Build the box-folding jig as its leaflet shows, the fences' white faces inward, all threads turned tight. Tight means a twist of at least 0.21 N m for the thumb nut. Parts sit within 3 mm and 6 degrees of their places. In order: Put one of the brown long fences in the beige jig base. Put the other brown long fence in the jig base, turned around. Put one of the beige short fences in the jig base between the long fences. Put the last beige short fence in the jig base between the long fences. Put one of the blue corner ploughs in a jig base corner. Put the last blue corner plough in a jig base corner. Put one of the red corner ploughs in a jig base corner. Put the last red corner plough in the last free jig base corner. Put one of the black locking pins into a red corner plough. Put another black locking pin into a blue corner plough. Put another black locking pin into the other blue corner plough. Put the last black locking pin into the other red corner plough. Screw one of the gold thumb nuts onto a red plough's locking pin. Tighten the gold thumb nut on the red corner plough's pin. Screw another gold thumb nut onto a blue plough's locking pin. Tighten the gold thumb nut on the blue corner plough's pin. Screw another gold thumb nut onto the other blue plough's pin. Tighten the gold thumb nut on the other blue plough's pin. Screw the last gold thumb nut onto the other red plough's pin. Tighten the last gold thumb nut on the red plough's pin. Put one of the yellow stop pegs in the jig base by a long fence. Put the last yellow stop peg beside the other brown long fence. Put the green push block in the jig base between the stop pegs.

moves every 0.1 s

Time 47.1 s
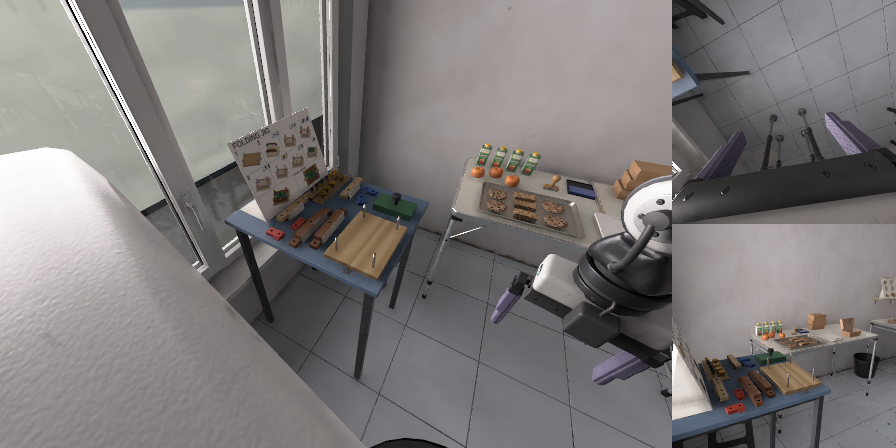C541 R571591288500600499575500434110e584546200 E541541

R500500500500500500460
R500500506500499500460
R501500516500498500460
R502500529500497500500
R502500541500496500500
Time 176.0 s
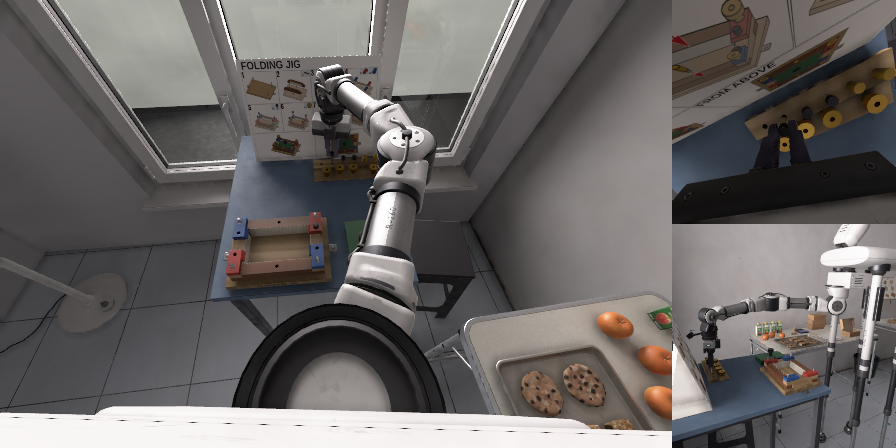C555 R498640418501600499598499482013e529574334 E501555

R500453495
R498456480500499500500
R496467463500497500500
R495482450499496500500
R495494442499495500500
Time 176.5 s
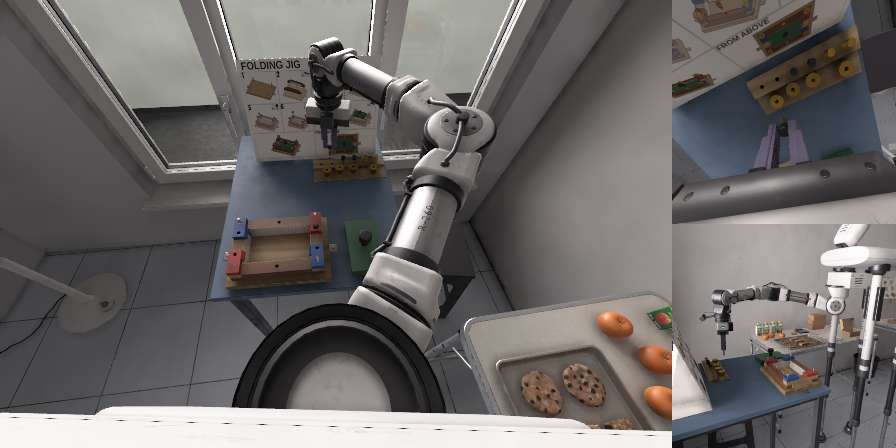C555 R496622400502600500599498487013e543562326 E501555

R494500440499495500500
R494501440499495501500
R494501439499495501500
R494501439499495500500
R494501440499495500500
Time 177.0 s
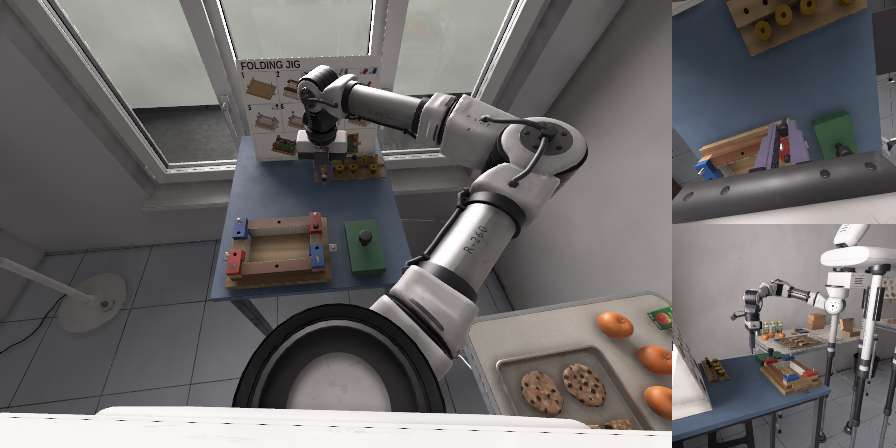C555 R493623368502600501600498496013e561557312 E501555

R494501440498495500500
R494501440498495500500
R494501441499495501500
R494503444499495501500
R494506450499495500500
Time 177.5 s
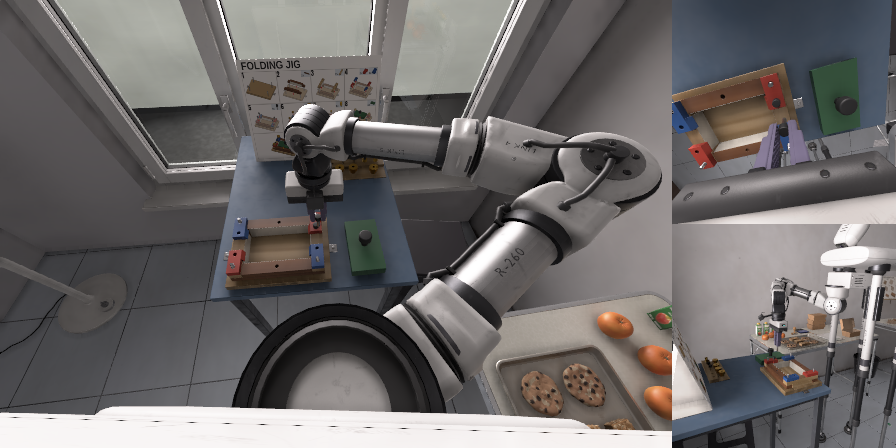C555 R490623337501600500600499506013e570554301 E501555

R496512464499497500500
R498516480
R499514492
R499509498
R499504500
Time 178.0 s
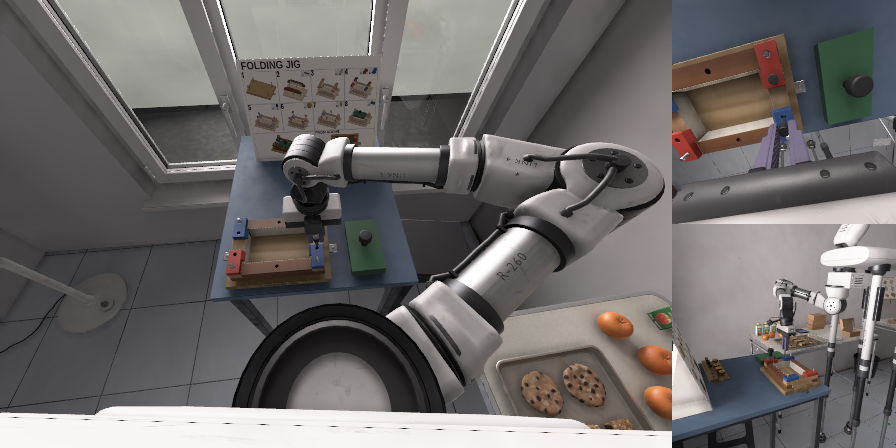C555 R489630329501600499600499507013e572556299 E501555

hold
R500500500
hold
R500500500500499500500
R500501500
R500502500
R500503500
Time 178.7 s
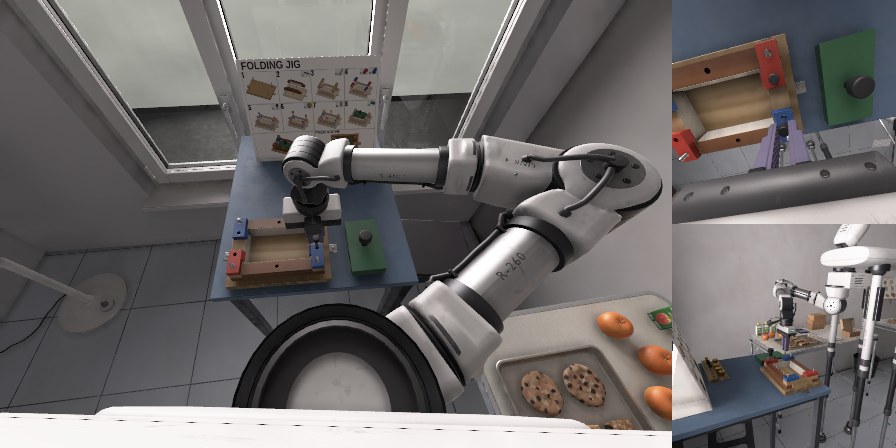C555 R489630329501600499600499508013e572557299 E501555

R500504500
R500504500
R500503500
R500502500
R500502500
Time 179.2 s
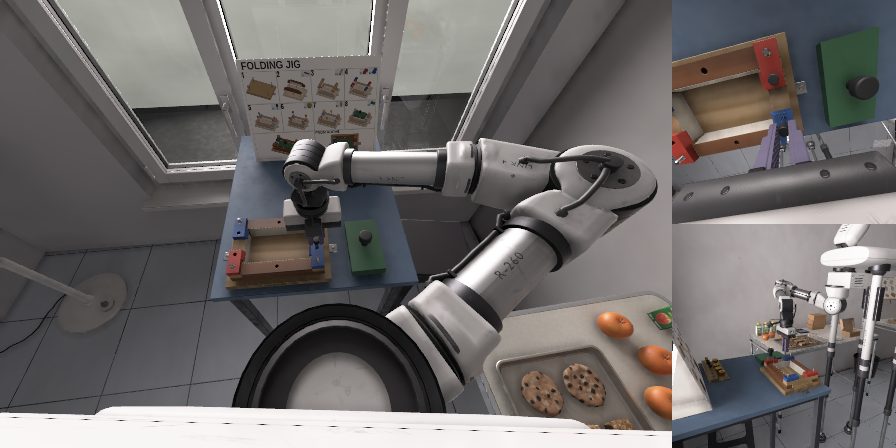C555 R489632329501600499600499508013e572557300 E501555

R500503500
R500503500
R500504500
R500504500
R500504500
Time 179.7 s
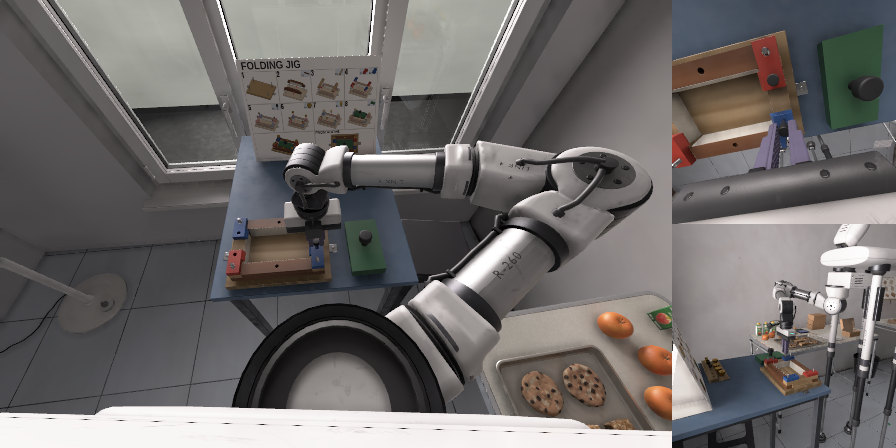C555 R489634329501600499600499508013e572558300 E501555

R501504500
R501503500
R500502500
R500502500
R500502500
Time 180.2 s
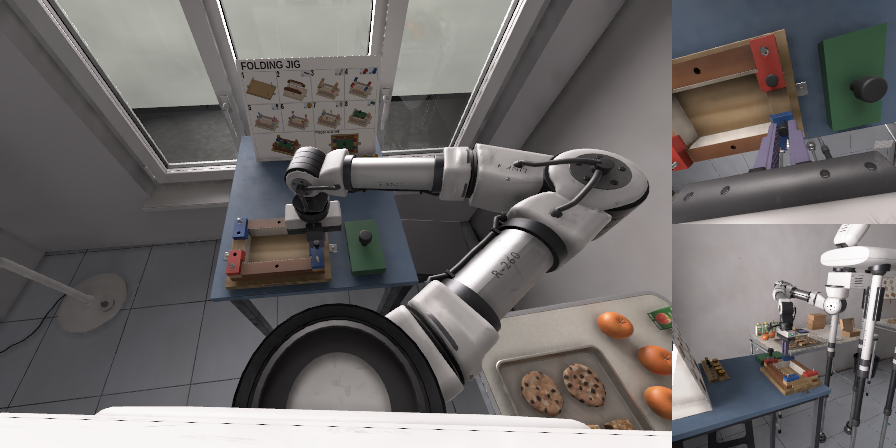C555 R489635329501600499600499508013e572559300 E501555

R500502500
R500503500
R500504500
R500505500
R500504500
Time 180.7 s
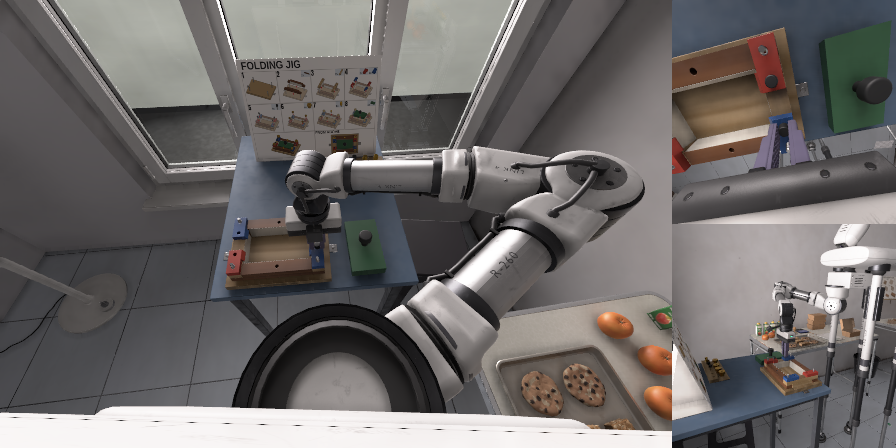C555 R489637329501600499600499508013e572560300 E501555

R500504500
R500503500
R500503500
hold
R500500500
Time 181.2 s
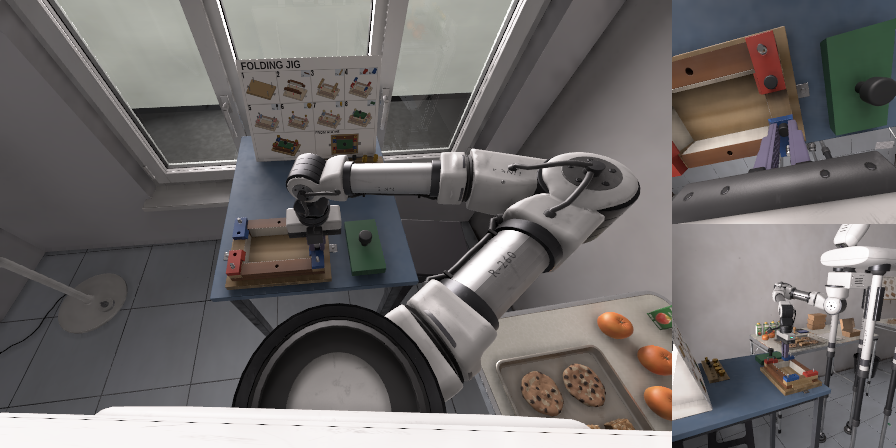C555 R489639329501600499600499508013e572561301 E501555

hold
hold
hold
hold
hold
R500500500500500500514
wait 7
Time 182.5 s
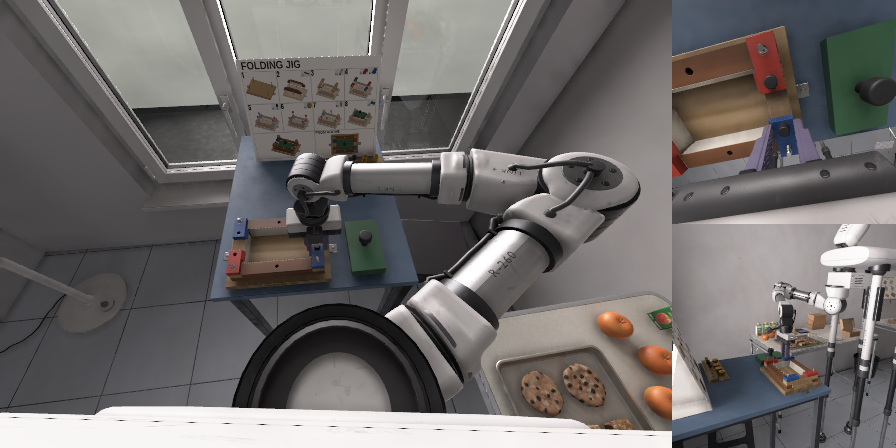C555 R489639329501600499600499508027e572561301 E501555

R500490503
R501480508
R505480524500502500500
R508486540500504500500
R509493551500504500500
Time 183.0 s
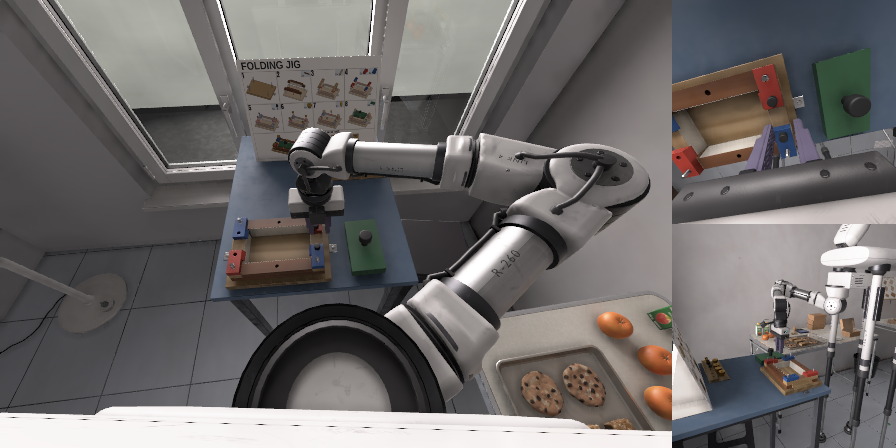C555 R491631339501600499600499505027e571558301 E501555

R510498556500504500500
R511500558500505500500
R512500558501505500500
R512500558501505500500
R511500558501505500500
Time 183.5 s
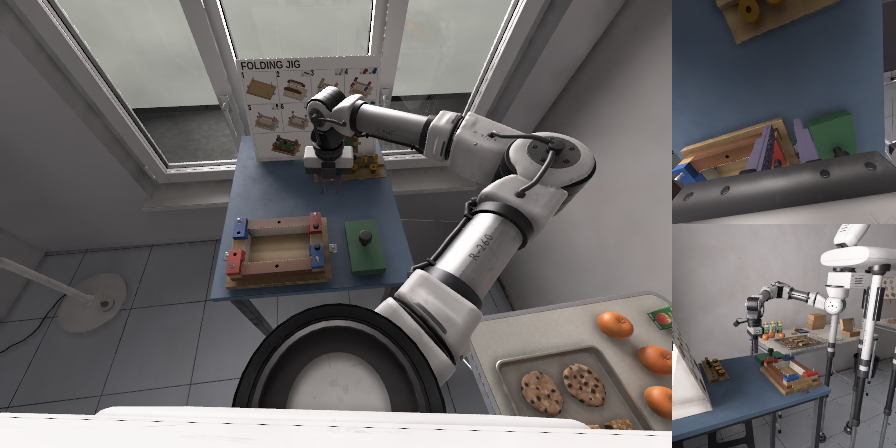C555 R497630370501600499600499497027e563561311 E501555

R511501559501505499500
R511501559501505499500
R511501558501505500500
R511501557501505500500
R511501554501505500500
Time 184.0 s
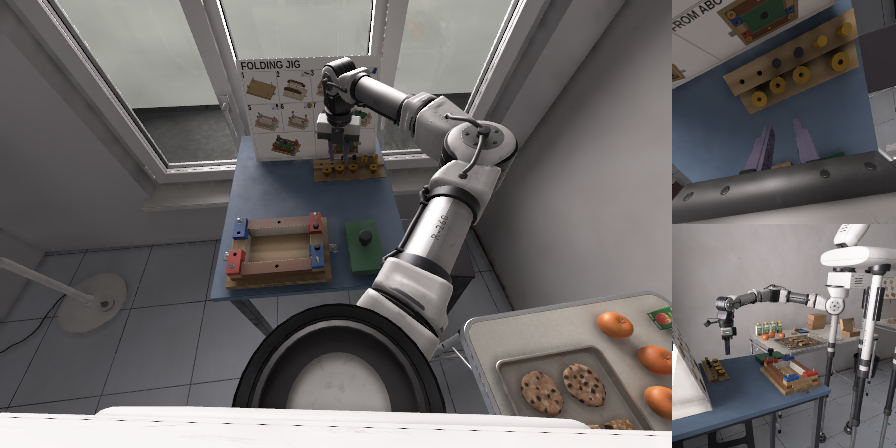C555 R504630401501600498599499487027e548565324 E501555

R509502549501504499500
R507505537501503499500
R504509524
R503509512
R501507504
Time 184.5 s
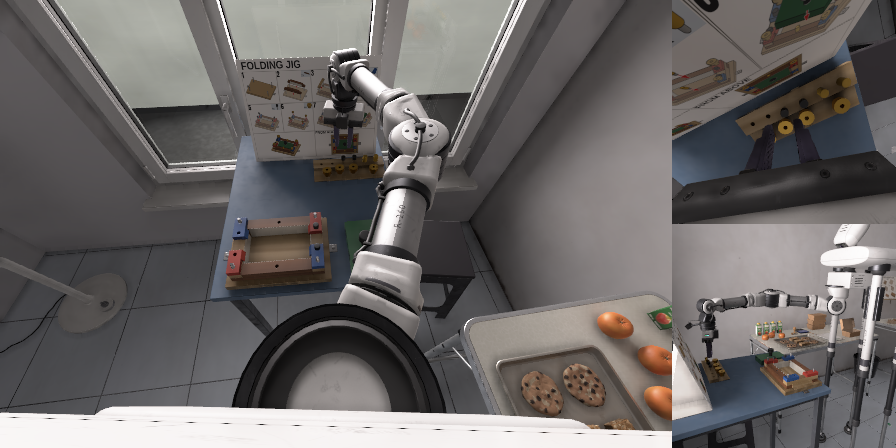C555 R507633418501600499598499483027e532570332 E501555

R500504501
hold
hold
hold
R501511500500501500500
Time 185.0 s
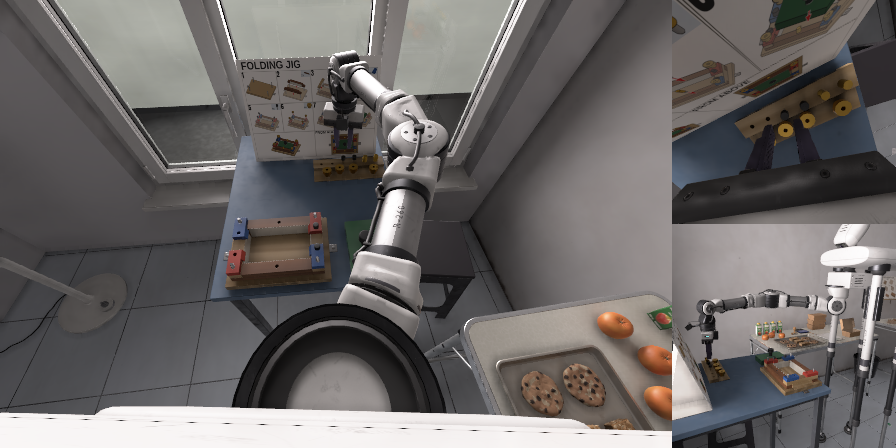C555 R507635418501600499598499483027e532570332 E501555

R501522500
R501526500
R500523500
R500517499
R500510500
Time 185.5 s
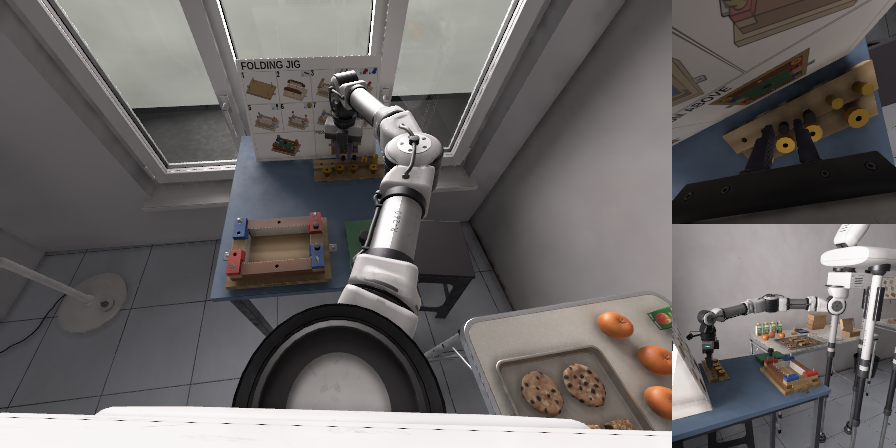C555 R508646418501600499598499482027e532576333 E501555

R500505500
hold
R500500500
hold
R500500500500500500473
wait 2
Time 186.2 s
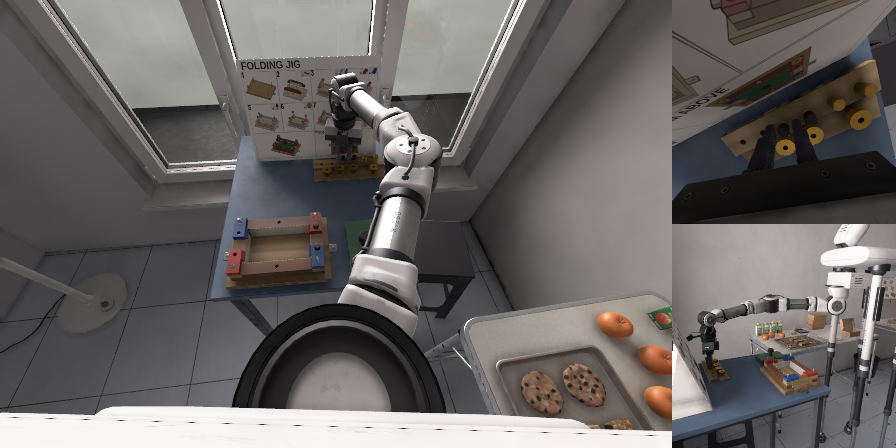C555 R508647418501600499598499482016e532577333 E501555

hold
hold
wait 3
R500487500
R500472499
R498457497
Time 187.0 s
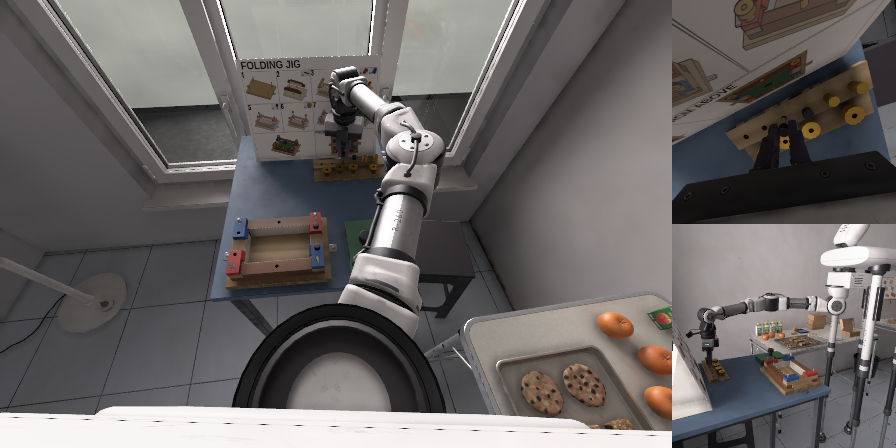C555 R508641418501600499598499482013e532574332 E501555

R493451491500499500500
R479463476500498500500
R466481461499496500500
R459493454499495500500
R457498451499496501500
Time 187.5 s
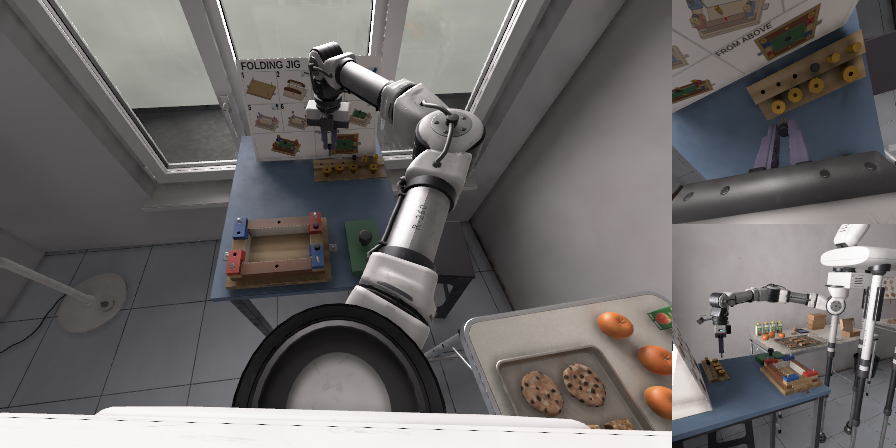C555 R494625404502600500599498487013e541563327 E501555

R457500450499496501500
R457501451499495500500
R457501451500495500500
R456501451500495501500
R457500451499495501500
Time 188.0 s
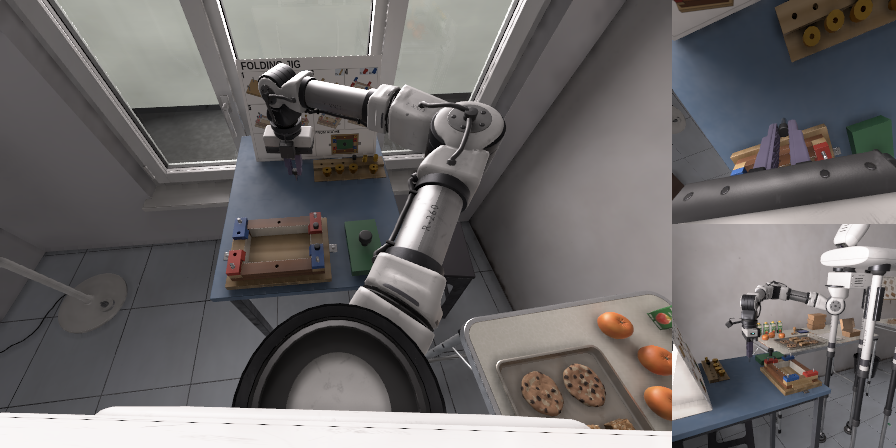C555 R471625377502600501600498496013e544559325 E501555

R457501451499496500500
R457501451499496500500
R457500452499495501500
R459500453500495501500
R462502457500496500500
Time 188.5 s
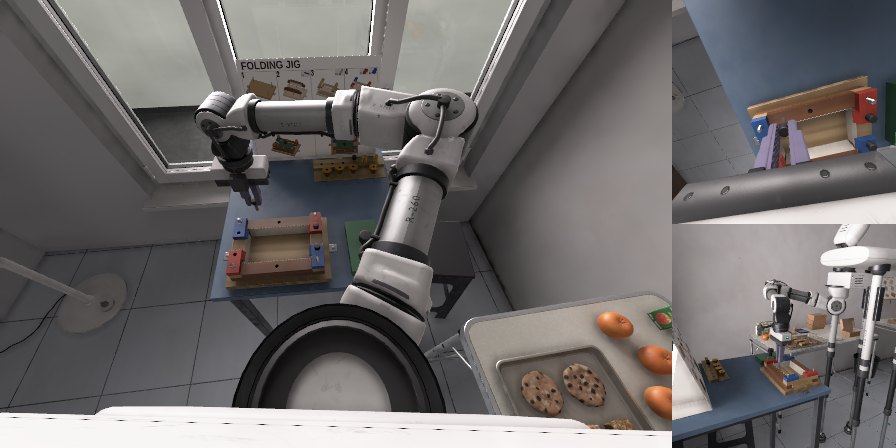C555 R448626351501600501600499504013e534557330 E501555

R471506467499497500500
R480510478499498500500
R490510489
R497508496
hold
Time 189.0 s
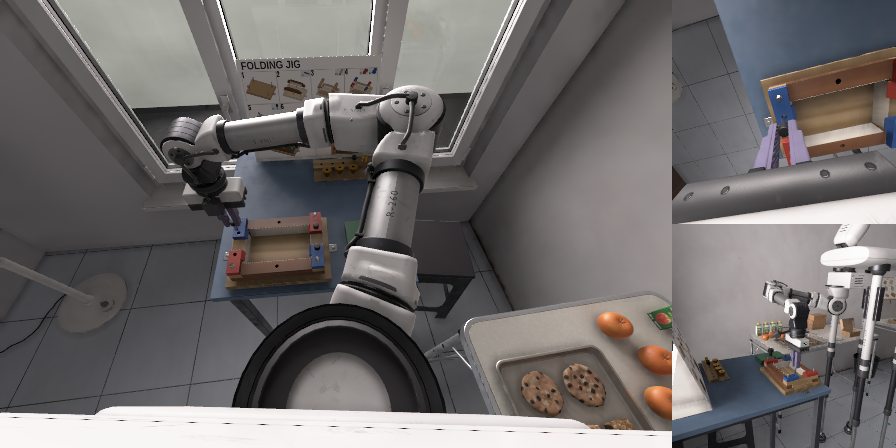C555 R438630341502600500600498507013e526558333 E501555

hold
hold
R500501500
R500501500500499500500
R500502500
R500504500
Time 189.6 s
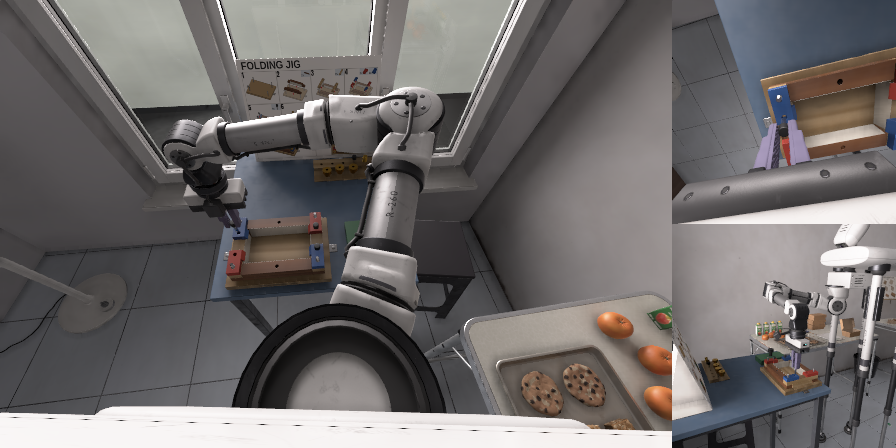C555 R438631341502600500600498508013e526558333 E501555

R500505500
R500504500
hold
R501501500
R501502500
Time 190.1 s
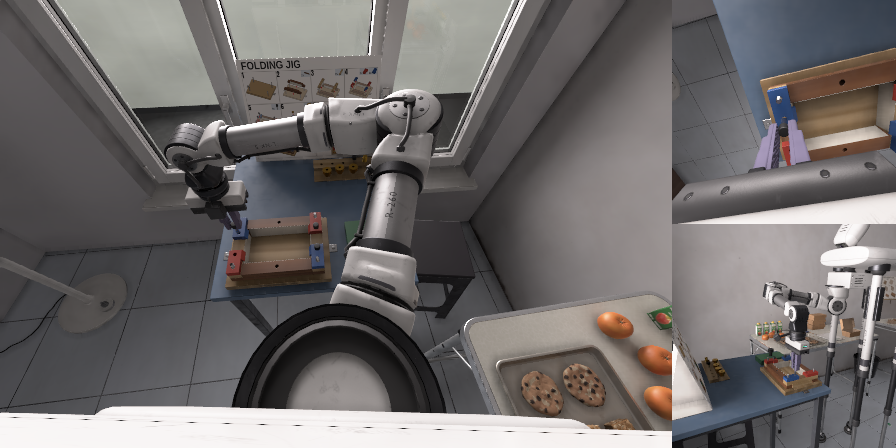C555 R438632341502600500600498508013e526559333 E501555

R500504500
R499504500
R500504500
R500504500
R500504500
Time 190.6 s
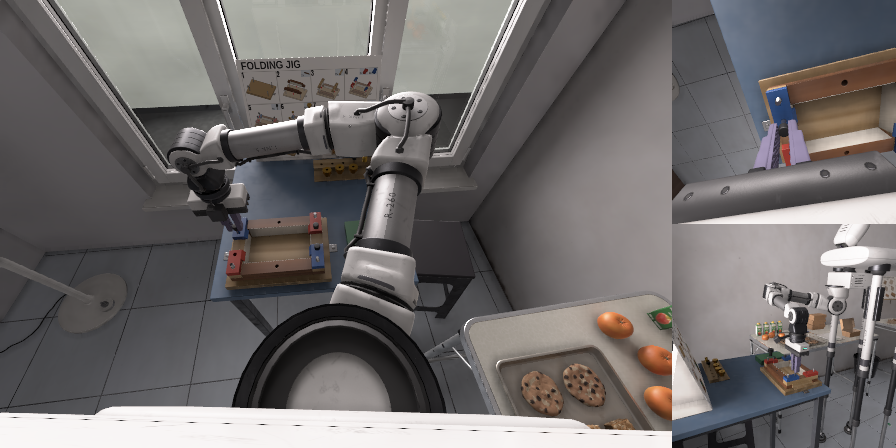C555 R438634341502600500600498508013e526560333 E501555

R500503500
R500502500
R500502500
R500502500
R500502500
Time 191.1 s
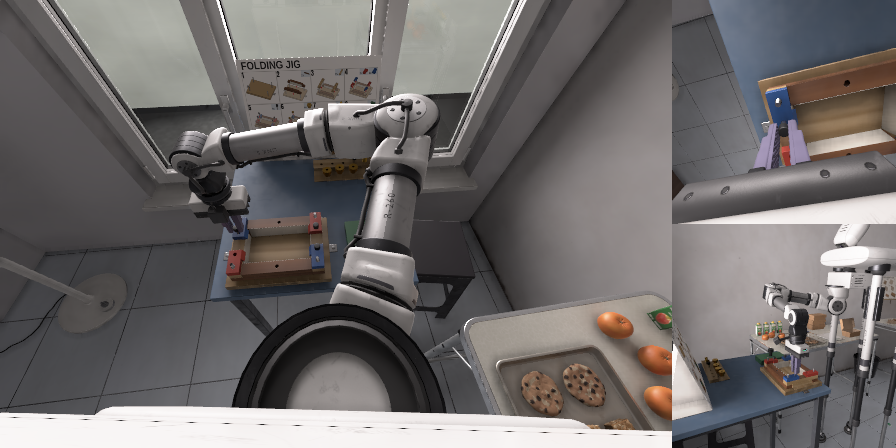C555 R438636341502600500600498508013e526561334 E501555

R500503500
R500504500
R500504500
R500504500
R500504500
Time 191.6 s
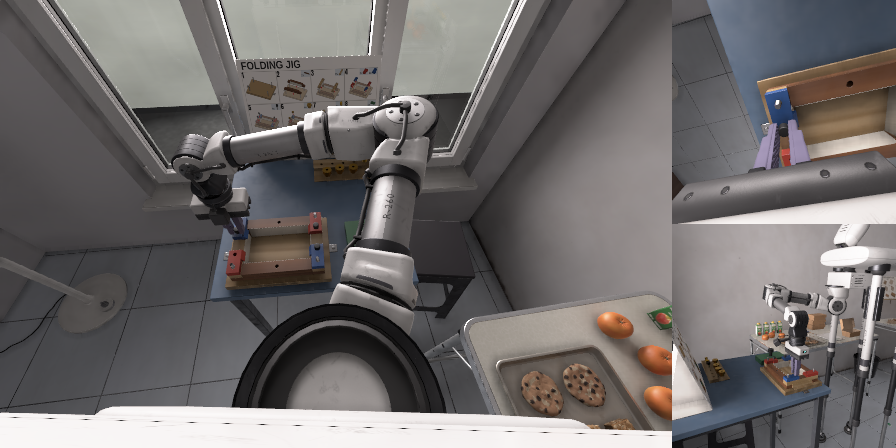C555 R438638341502600500600498508013e525562334 E501555

R500504500
R500503500
R500502500
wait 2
R500501500500500500514
hold
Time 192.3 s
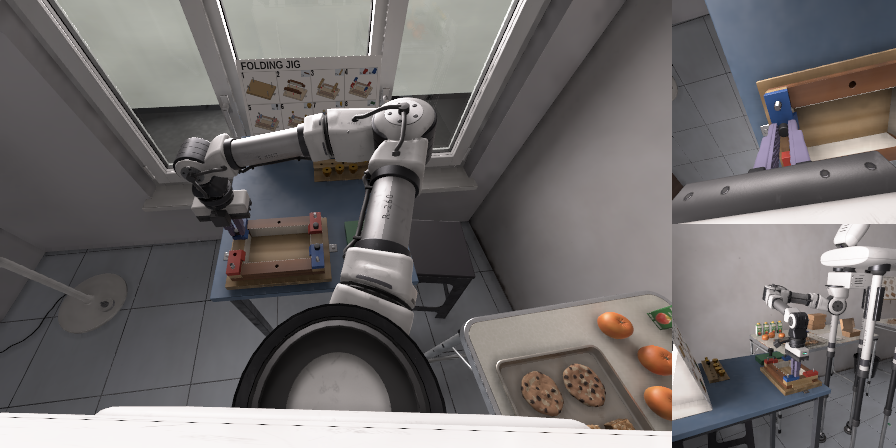C555 R438639341502600500600498508013e525563334 E501555

hold
hold
hold
hold
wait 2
R502488502
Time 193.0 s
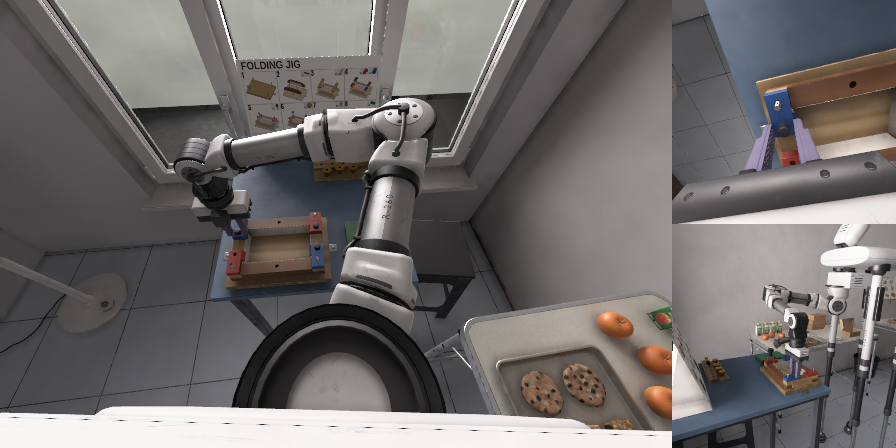C555 R438639341502600500600498508027e525563334 E501555

R506478506
R518479519500502500500
R530486532500503500500
R539493540500504500500
R542497543500504500500
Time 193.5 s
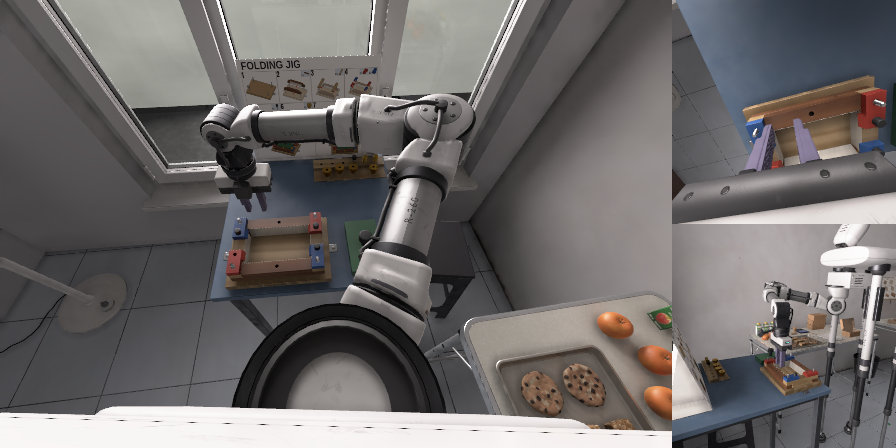C555 R453631355501600500600499504027e535559329 E501555

R543500544500504500500
R543501544500504500500
R543500544500505500500
R543500545501505500500
R543500545501504500500
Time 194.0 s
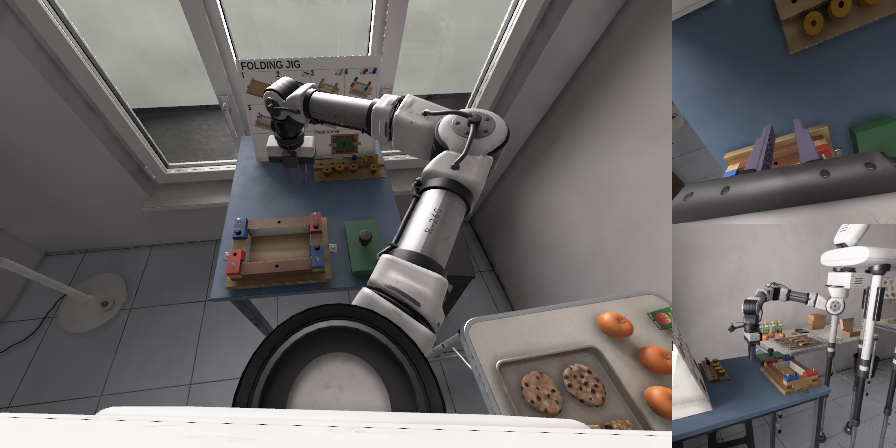C555 R477631379501600500600499495027e546561324 E501555

R543500544500504499500
R542500544500504499500
R542500544501504500500
R543500544501504500500
R542500545500504500500
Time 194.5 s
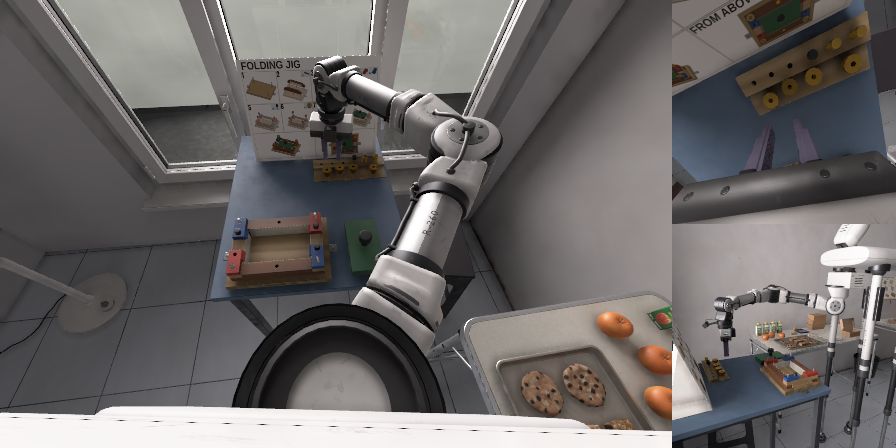C555 R501631403501600499599499488027e546565325 E501555

R540500543500504500500
R537502539501504499500
R528505530501503499500
R518508521
R508508511501501499500
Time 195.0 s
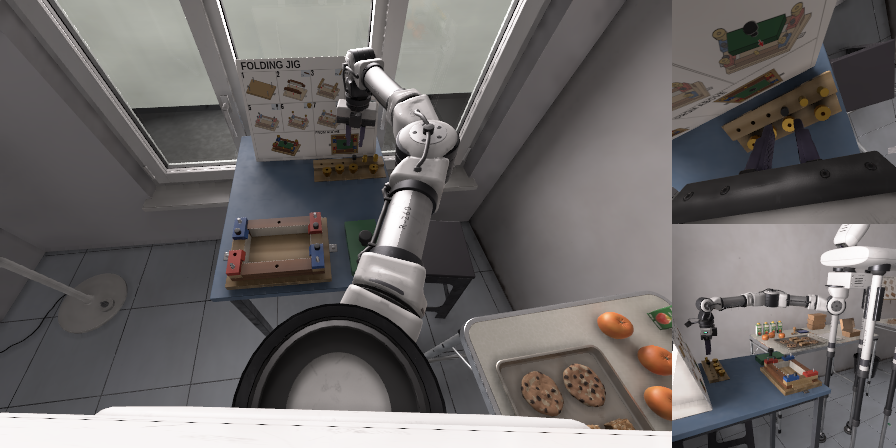C555 R517633419501600498598499483027e535570331 E501555

R502507504
hold
hold
hold
R500511500
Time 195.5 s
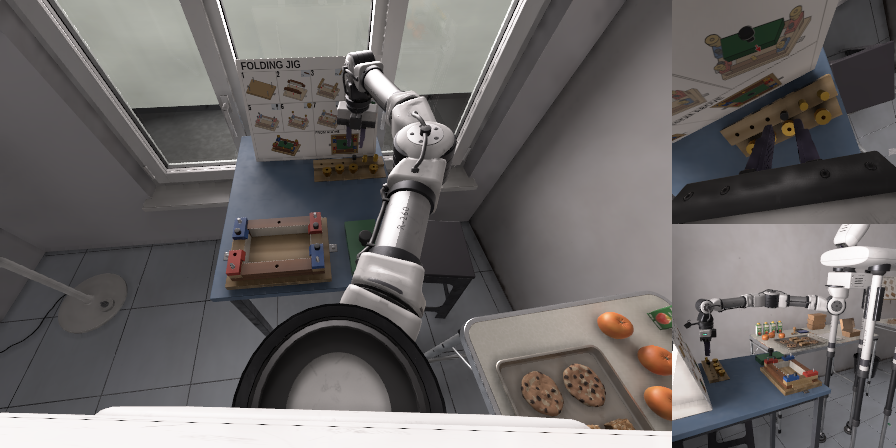C555 R517635419501600499598499482027e534571331 E501555

R500522499
R500526499
R500523500
R499517500
R500510500
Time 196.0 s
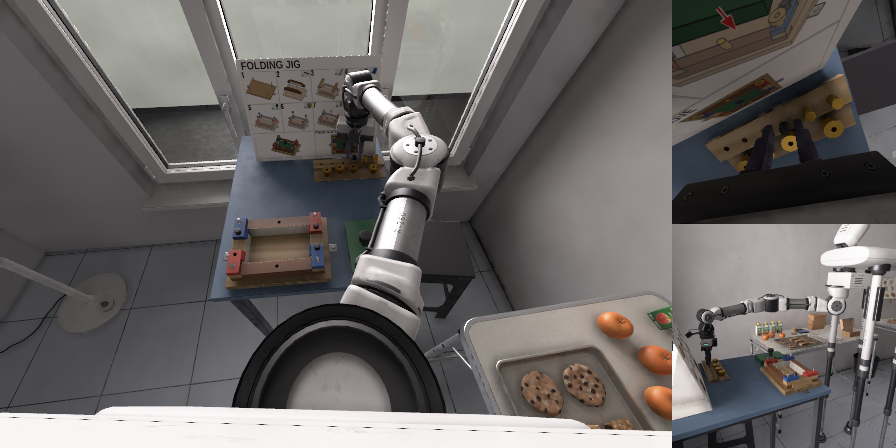C555 R517646419501600499598498482027e534576332 E501555

R500504500
hold
R500500500
hold
R500500500500500500473
R500500500
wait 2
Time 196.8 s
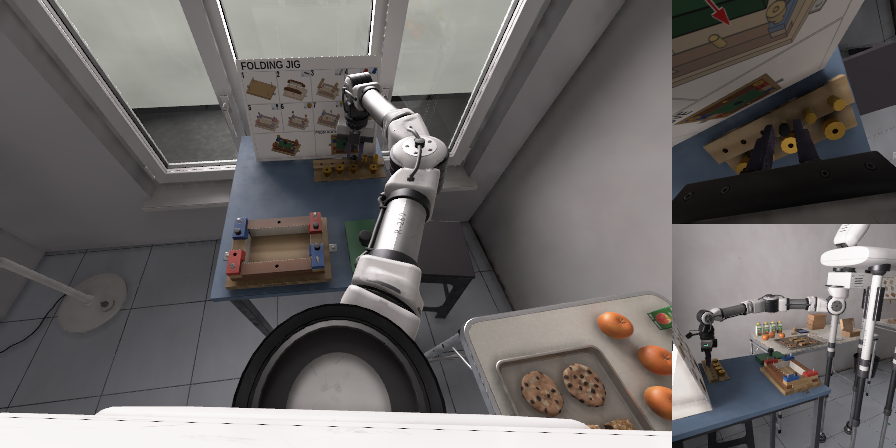C555 R517647419501600499598498482019e534577332 E501555

hold
hold
hold
hold
R500488500
R500475500
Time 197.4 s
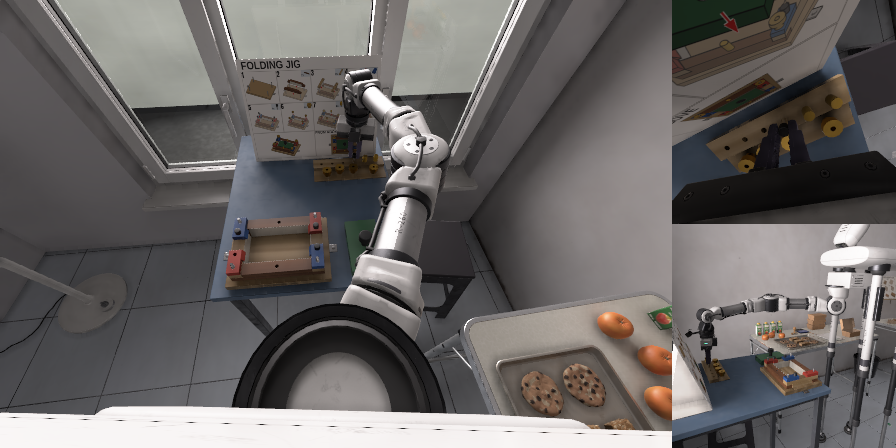C555 R517643419502600499598498482013e534576331 E501555

R499461498
R495454494
R484461480500498500500
R472476465500497500500
R465490456499496500500
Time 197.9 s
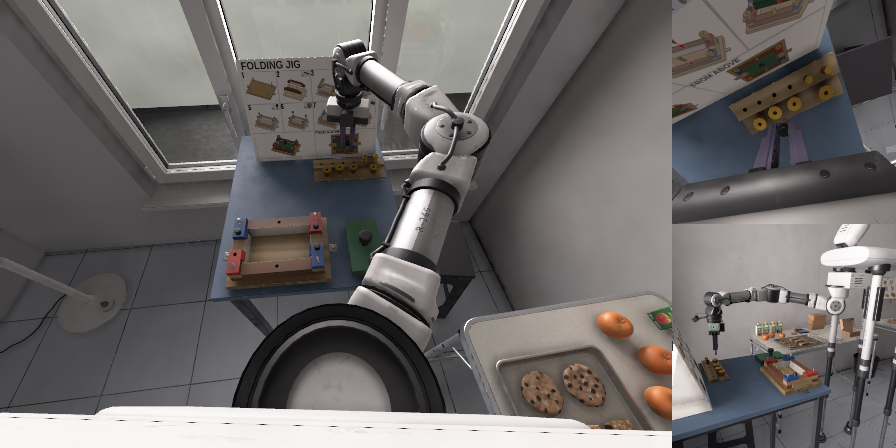C555 R508625409502600500599498485013e542564327 E501555

R462497453499496501500
R461500452499496501500
R461501451499496501500
R461501452499497500500
R461501452499497500500
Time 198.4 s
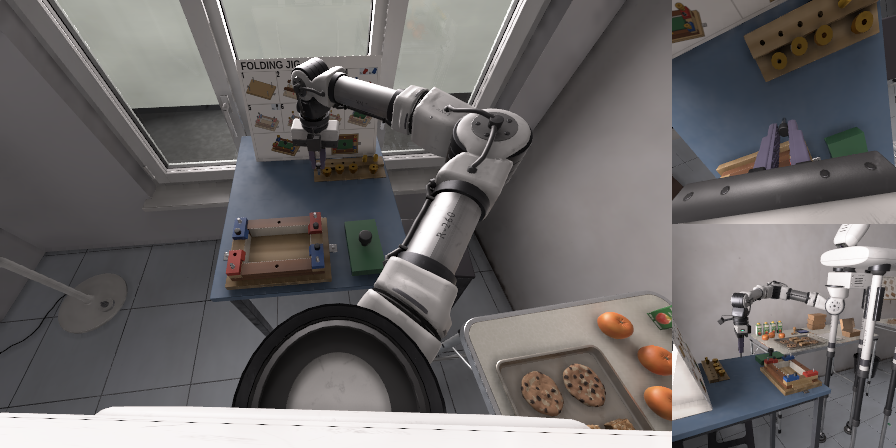C555 R487625383502600500600498492013e551559321 E501555

R461501452499496501500
R461500452500496501500
R461500453500496500500
R461501453499496500500
R461501453499496501500
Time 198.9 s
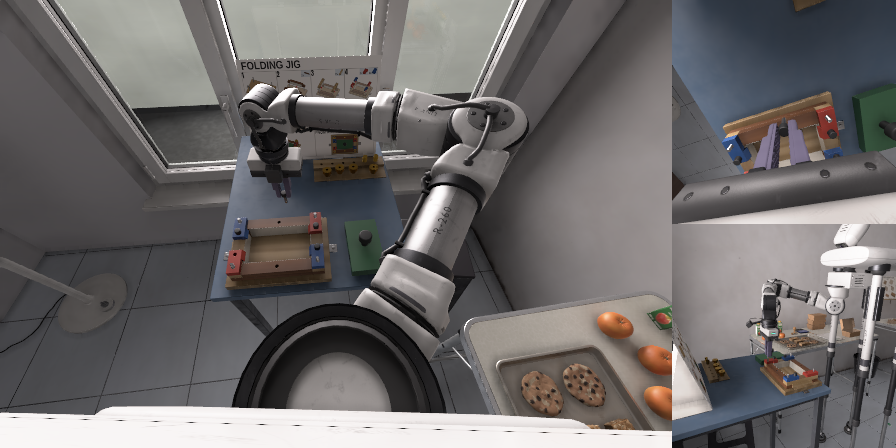C555 R466625357502600500600498499013e548556322 E501555

R462500452499496501500
R462500452500496500500
R462500453500497500500
R464501456499497500500
R468502459499496500500
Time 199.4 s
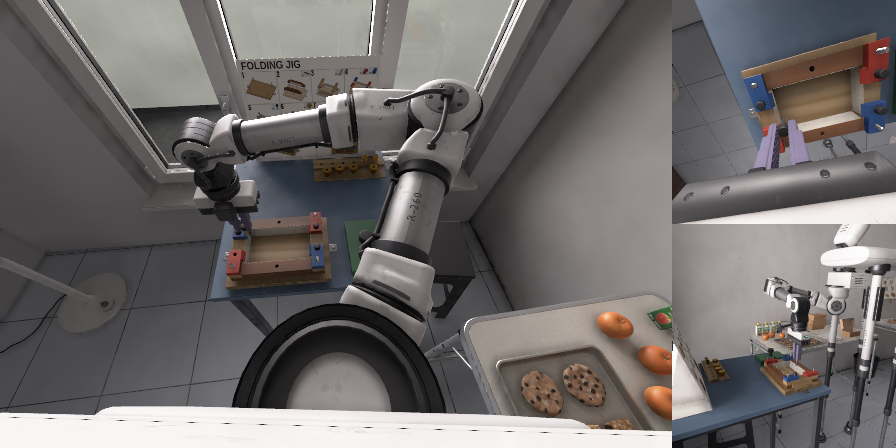C555 R445625333502600501600498506013e535553328 E501555

R476506469
R484510481
R493510491
R498507498500499501500
R500504500
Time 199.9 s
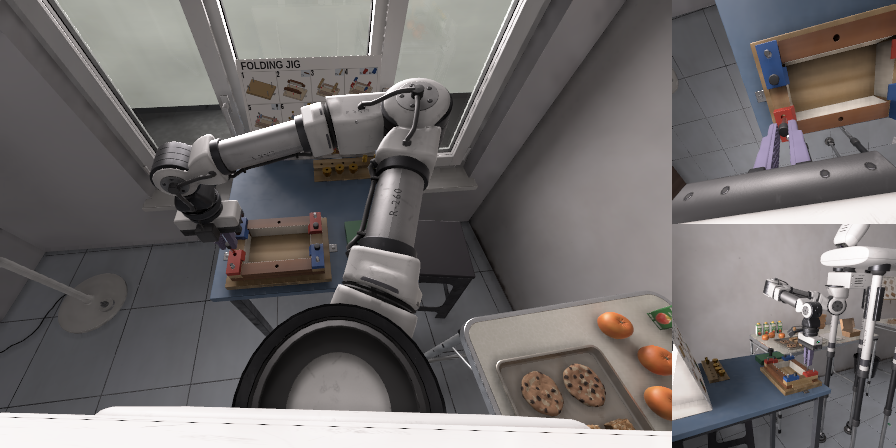C555 R439630325501600501600499508013e527555332 E501555

R500501500500500500500
R500500500
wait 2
R500501501
hold
R500502500
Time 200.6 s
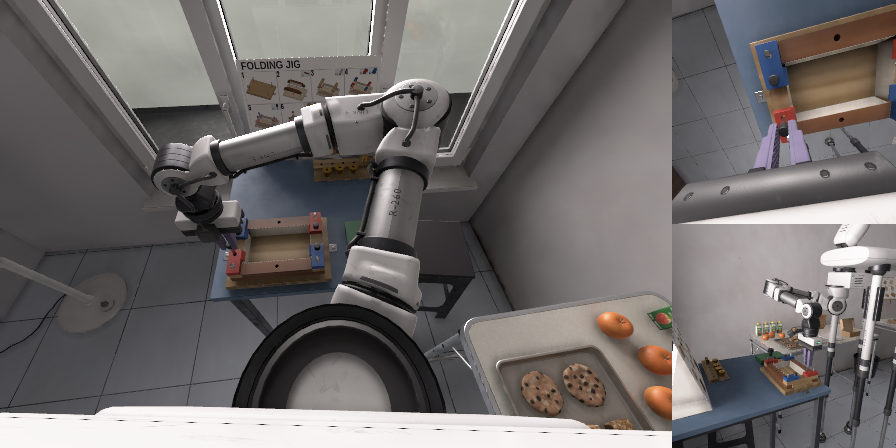C555 R439630326501600500600499508013e527555332 E501555

R500503500
R500503500
R500503500
hold
R500502500
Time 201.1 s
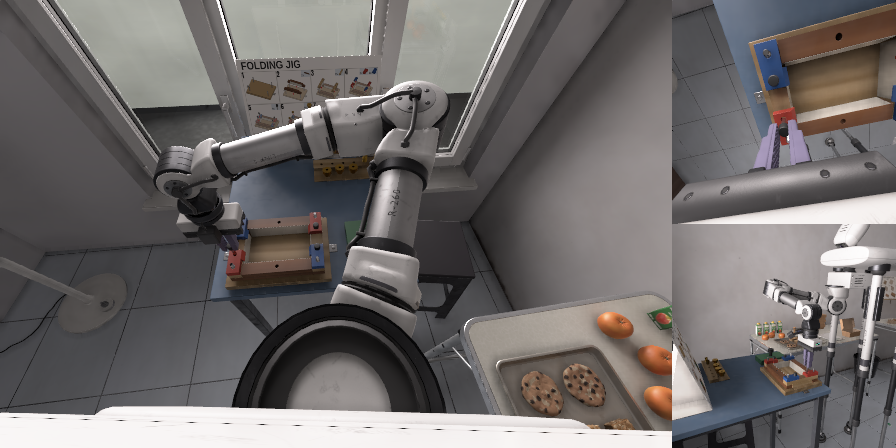C555 R439632326501600501600499508013e527556332 E501555

R500502500
R500502500
R500503500
R500504500
R500504500
